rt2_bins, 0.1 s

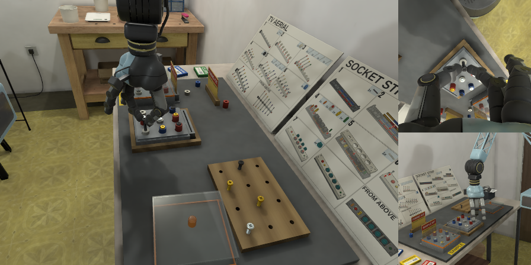R 417 321 103, -4 3 -100, -76 65 5, 9, tips 0 -18 175, 30 95 176, 0 15 177, -30 95 176. Camera 434 -233 483, 19 77 -61, 98 -18 7

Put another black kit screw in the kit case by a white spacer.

0 128 128 126 128 128 128 255 128 128 128 128 128 128 128 128 128 128 128 128
